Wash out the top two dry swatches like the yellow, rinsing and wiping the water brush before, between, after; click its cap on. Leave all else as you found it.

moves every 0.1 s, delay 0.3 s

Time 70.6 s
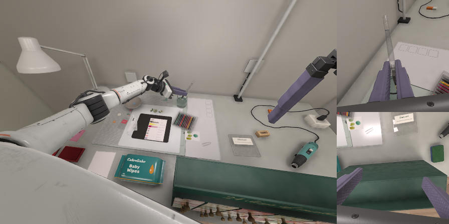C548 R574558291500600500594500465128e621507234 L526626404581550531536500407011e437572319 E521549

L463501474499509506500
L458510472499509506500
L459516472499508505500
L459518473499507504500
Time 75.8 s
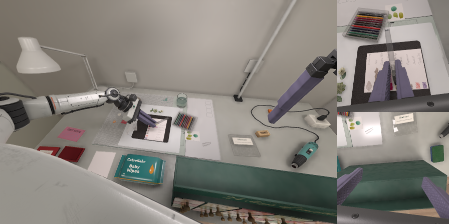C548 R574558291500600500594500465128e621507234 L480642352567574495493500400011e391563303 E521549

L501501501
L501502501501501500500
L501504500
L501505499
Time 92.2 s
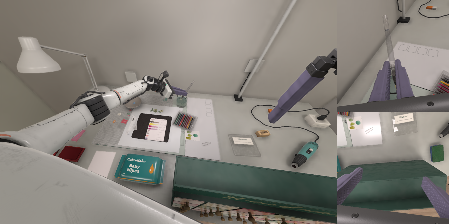C548 R574558291500600500594500465128e621507234 L525630404581550531536500407011e439574318 E521549

L500500500502502501500
L500499500486491495500
L500500500479486492500
R499501501500500500493 L500500500480488492500
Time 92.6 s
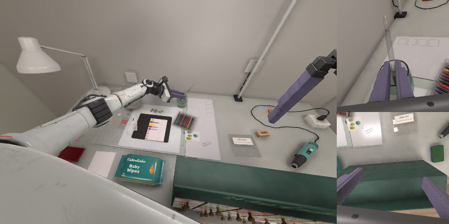C548 R574558291500600500594500465128e621507234 L524633403581550531528514405011e440576317 E521549

R498506503500502500500 L500500500496498499500
R496514507500506500500 L501499500514509506500
R492525513500510500493 L500500500522514508500
R488534519500513500493 L500500500520513507500
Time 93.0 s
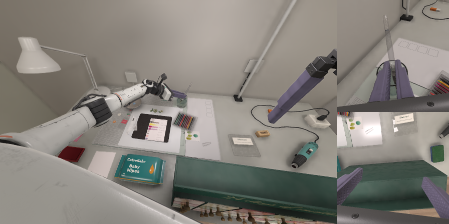C548 R574558291500600500594500465128e621507235 L524633403581550531543486411011e440575317 E521549

R486539522500515500493 L500501500504502501500
R486541523500516500493e491509523 L500500500486491494500
R486541523501516500493e490510523 L500500500478486492500
R486541523501516500493e489512524 L500499500480488493500
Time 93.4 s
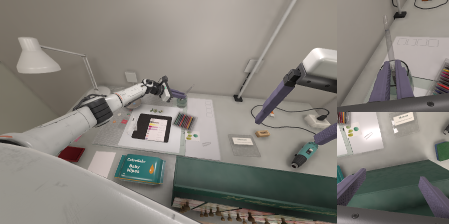C548 R571568297500600500588500452114e619510240 L524633403581550531528514405011e440575317 E521549

R486541523501516500493e488514524 L500499500497498499500
R486541523501515500493e487517524 L500500500514509505500
R486541522501515500493e485517524 L500501500522514508500
R486541522501516500493e483517524 L500500500520512507500
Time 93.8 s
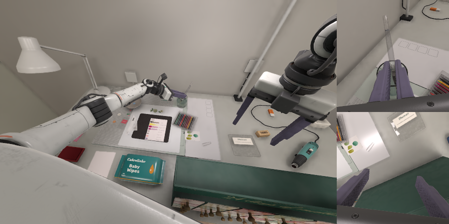C548 R564587307500600499573499432100e614514252 L524633403581550531543487411011e440575317 E521549

R485541523501516501493e482520523 L500500500503502501500
R485541523501516501493 L500500500485491495500
R487540522501515500493 L500500500478486492500
R488536521501514500493 L500499500480488492500
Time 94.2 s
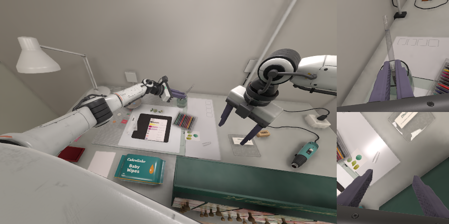C548 R558605317501600499555499416086e607522263 L524633403581550531528514405011e440576317 E521549

R490527516501511500493 L500500500497498499500
R494517510501506500493 L501498500513508505500
R497508504501503500493 L502492500512508504500
R499502501501501500493 L504484501
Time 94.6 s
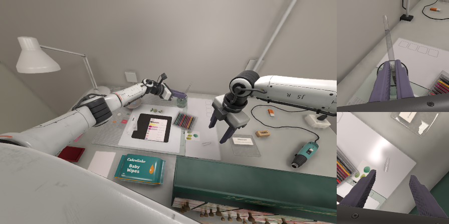C548 R552623326500600499534499406072e598532272 L524633403581550531543486411011e440575317 E521549

R500500500500500500493 L508474503
R501499500500500500493 L508468503500500501500
R500500500500500500493 L500470497500502502500
R500500500500500500493 L488477490500505503500e475483505
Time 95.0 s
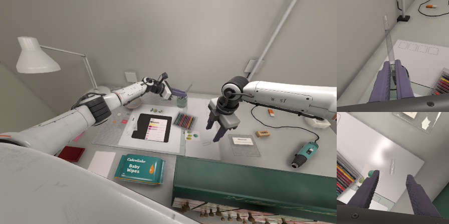C548 R550628329500600500528500404058e595535274 L525629403581550531536500407011e439574318 E521549

R500500500500499500493 L474490481499508505500
R500500500500499500493 L464502474499510506500
R500500500500500500493 L459511472499509506500
R500499500500500500493 L458515473499508505500
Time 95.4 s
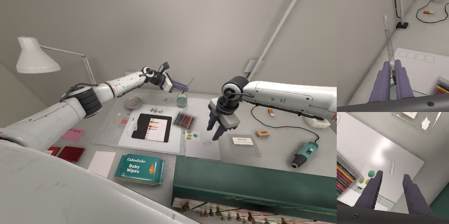C548 R550628329500600500527500404044e594535274 L525617402580552529533501406011e431567321 E521549

R500499500500500500493 L458517473499507504500
R500500500500500500495 L459518473498507504500
L459518473498507505500
L459517473499507505500
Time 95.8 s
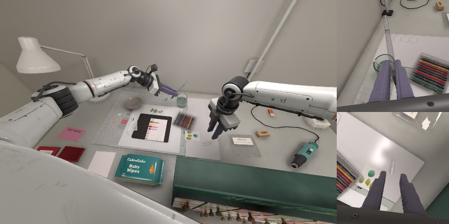C548 R550628329500600500528500404030e595535274 L507620391578560518520503402011e414565317 E521549

L458517474499507505500
L458518474499507505500
L458518474499507504500
L458517474499507504500
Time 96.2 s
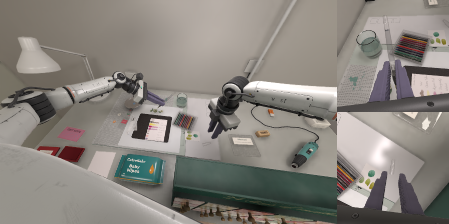C548 R550628329500600500528500404025e595535274 L489628378575566509510502401011e401565310 E521549

L459517474499507505500
L462516476499506505500
L471512481499504503500
L481508488499503502500
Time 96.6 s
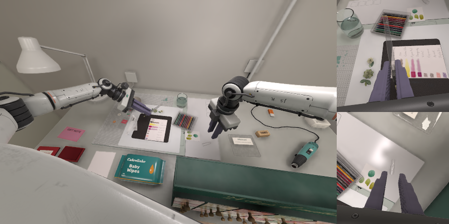C548 R550628329500600500528500404025e595535274 L470636366571570501500501400011e391563302 E521549

L491504494
hold
hold
hold
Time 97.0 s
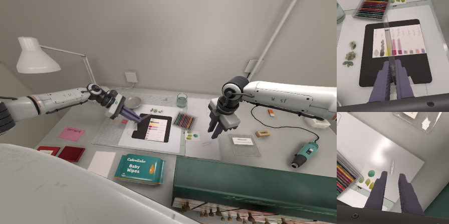C548 R550628329500600500528500404025e595535274 L457641358567574495493500400011e385561298 E521549

R500508500 L502504499
R500517500 L504508497
R500527500500499500500 L506508496
R500533501500498500500 L507506495
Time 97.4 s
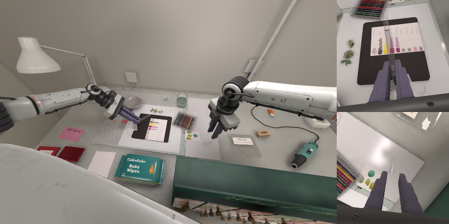C548 R550628329500600500528500404025e595535274 L456642357567574495492500400011e385561298 E521549

R500535501500498500500 L507502495
R500531501 L507499495
R500524500501499500500 L507499494
R501517500 L507499494
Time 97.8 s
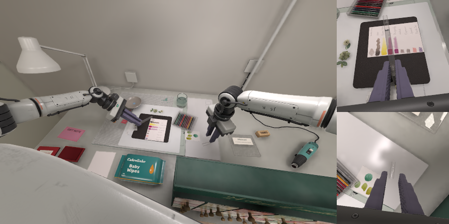C548 R550639329500600499530499404025e593542275 L459645356567574495492500400011e386562298 E521549

R500512500 L507496494
R500510500500500500493 L504494495
R500506500 L495494500
L485496504
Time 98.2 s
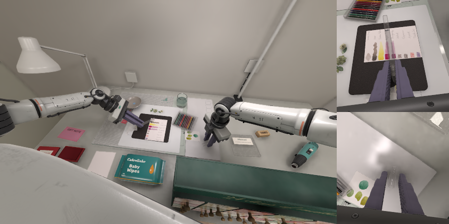C548 R550650329500600500531500405025e590549276 L462644353567574495492500400011e385562297 E521549

L483500504
R500500500500500500493 L487504502
L496507500
R500500500500500500495 L504507498
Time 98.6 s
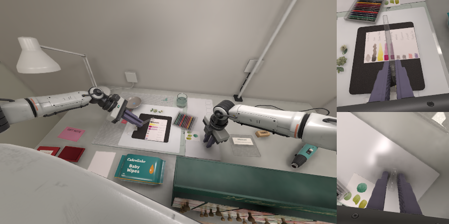C548 R550653329500600500531500405018e589551276 L460642353567574495493500400011e383560296 E521549

L508504497
R500500500500500500495 L508500496
L508499496
L509499496
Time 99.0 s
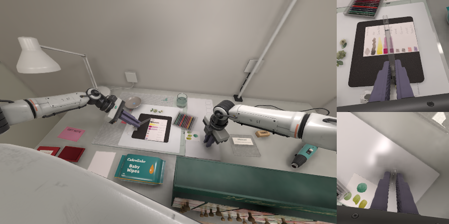C548 R550653329500600500531500405014e590551276 L458645353567574495492500400011e384561296 E521549

L509499496e500496502
L508497496
L507492497
L507487497
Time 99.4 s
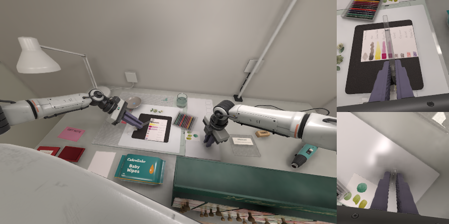C548 R550653329500600500531500405014e589551276 L462645351567574495492500400011e384561296 E521549

L508484499
L508485500
L504491500
hold
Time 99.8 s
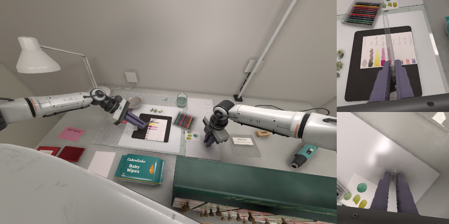C548 R550653329500600500531500405014e590551276 L465641350567574495493500400011e383559296 E521549

hold
hold
R500491500 L507495503497497500500
R499481500500501500500 L514490505493494500500
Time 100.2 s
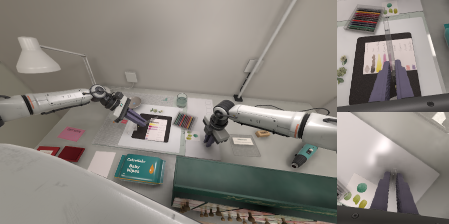C548 R550653329500600500531500405014e590551276 L467637350567574495492500400011e383557296 E521549

R497472500498505502500e504481501 L519485507490491500500
R494468500496509504500e504483500 L522483509488489500500
R491472501495513505500e502489499 L524482510487488500500
R490481501495515506500 L525481510487487500500
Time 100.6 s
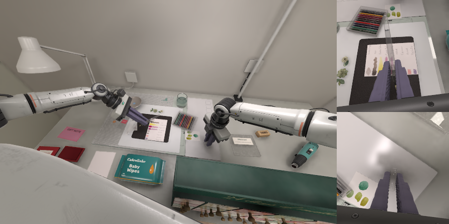C548 R550649329500600500531500405014e591548276 L470635351567574494497495400011e384558298 E521549

R489487501495516506500 L524482510487487500500
R489490500495517506500 L523484509487488499500
R488491501495516506500 L523483509487488499500
R488492501495516506500 L522483509486487500500
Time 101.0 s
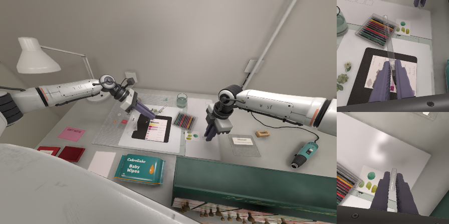C548 R546637330492600495513496401014e591543276 L480627355568573492515475404011e390558304 E521549

R487492500495516507500 L522484508486487500500
R488492501495517507500 L522484508487487499500
R488491501494517506500 L521484508487488499500
R487491501494516506500 L521485508487488500500
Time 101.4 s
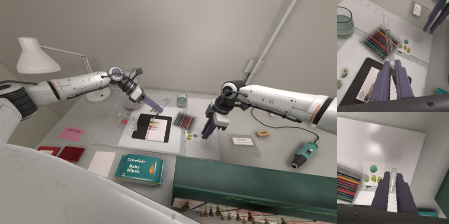C548 R541633330481598490488488402014e591544276 L490620359570570490532456416011e396558309 E521549

R486491502495516506500 L521486507487488500500
R487491502495516506500 L520486506487487500500
R486491501495516507500 L520486505487487499500
R486491501495516507500 L519487504487488499500
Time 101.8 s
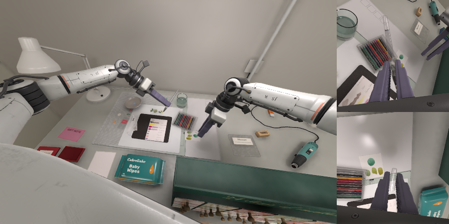C548 R535629330469594488465477409014e592545275 L500613363573568489546440435011e402557314 E521549

R486491502495516506500 L517488497487488500500
R485490502495516506500 L513490489489489500500
R485490502495516506500 L504495484493494500500
R486490502495517507500 L498500484497498499500
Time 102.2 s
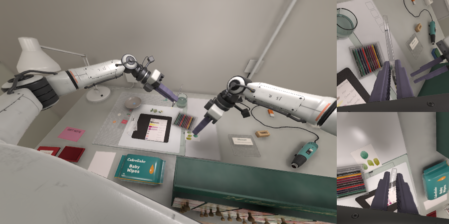C548 R529625331457590490446466423014e594546274 L509607366575565490556428458011e408556317 E521549

R486490503495517507500 L497502490
R485490503495516506500 L499501496
R485490503495516506500e504495499
R485490503495516506500
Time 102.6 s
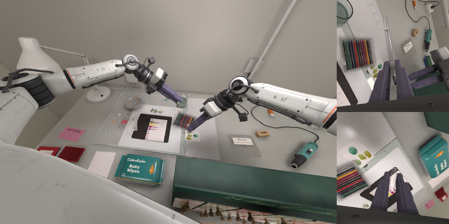C548 R523621332447584495433454442014e597546272 L512604360577564491560424473011e405555316 E521549

R485490503495516506500
R485489504495516507500 L500499500
R486489504494516507500
R486489505494516506500
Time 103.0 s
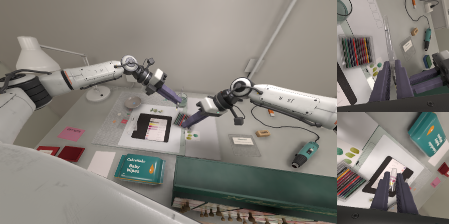C548 R516615333439579503426444464014e599544271 L512604359577563491559424473011e404555315 E521549

R485490505495516506500
R485490504496516506500
R489491504496513505500
R492494503497509503500
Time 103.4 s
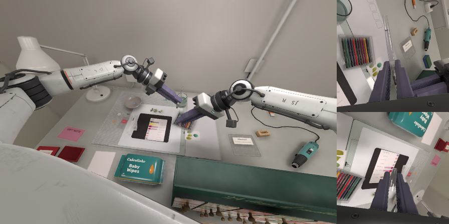C548 R509611335433573512425434489014e600542270 L512604359577563491559424473011e404555315 E521549

R496497502
R499499500500501501500
R500500500
hold
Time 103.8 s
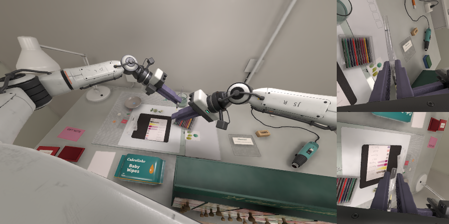C548 R504607336432570522430429507014e601538270 L512604359577563491559424473011e404555315 E521549

hold
R500499503 L499500497
R501499506 L498501493
R502499508 L498502492
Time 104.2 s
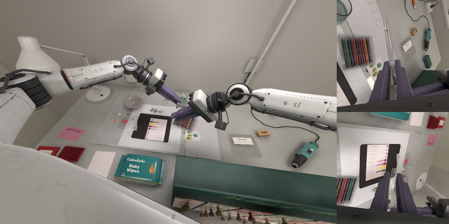C548 R504607337431569522431428508014e601538270 L512604359577563491559424473011e404555315 E521549

R503499509 L498501492
R503499509 L497501491
R503499508 L497501491e494496497
R502499508 L498501493
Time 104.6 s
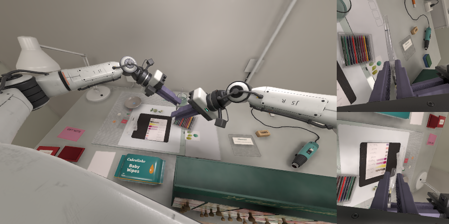C548 R504606339431569522431428508014e600539271 L511604356577563491559424473011e402554314 E521549

R504498510 L499502490
R505498512 L499502487
R506497515502503499500 L498503484
R503497511 L498502490
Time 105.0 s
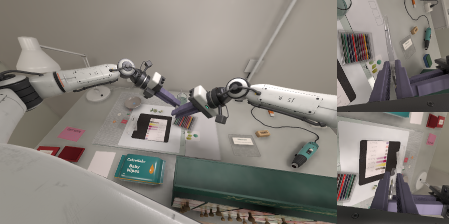C548 R505606341431569520431428508014e598541272 L510605355577563493559424472011e399554313 E521549

R505497513 L498503488498502501500
R506497515 L498504484
R508497518 L498504481
R509496521 L498505479
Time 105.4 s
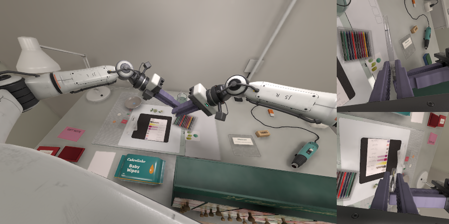C548 R505606343431570519430429508014e597541273 L509605352577563494559424473011e397553312 E521549

R511496523 L499505478
R511496523 L499505478
R511496521505507499504
hold
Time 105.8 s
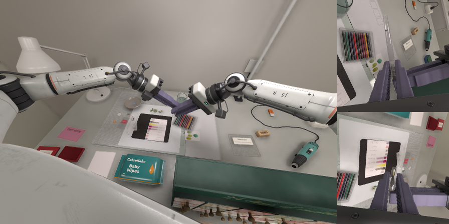C548 R505606343430570516430429507014e595542274 L508604352578563497560425472011e396553310 E521549

hold
R511496520504506500500
R511496520504506500504
R510497519
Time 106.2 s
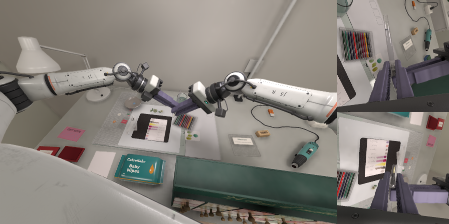C548 R505606344430570516430429507014e595542274 L508604351578563497560425472011e395553310 E521549

hold
hold
R509497515 L501505484
R508497512 L502504488
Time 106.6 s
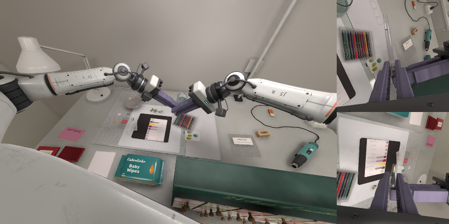C548 R505606344430570516431428508014e595543274 L508604351578563497560425472011e395553310 E521549

R507498507 L503503493
R505498504 L503502497
R503498502 L501502500
R501498500 L500501501
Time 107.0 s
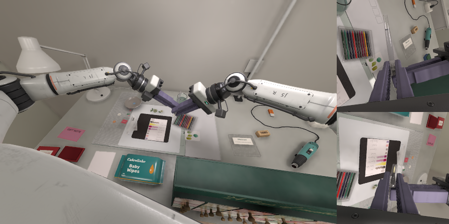C548 R505606344430570517430429508014e595542273 L509605351577563495560425472011e396553311 E521549

R500499499 L500501503
R500499498 L500501504
hold
hold
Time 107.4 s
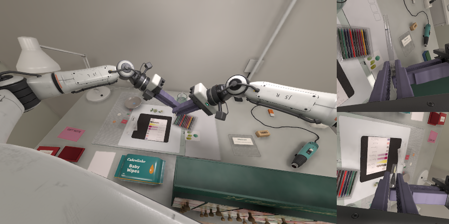C548 R506606344431570521430429509014e597541272 L510605351577563490559424472011e398554312 E521549

R499499498
R500499499 L499501502500499501510
L499501502501499501505
L499502502
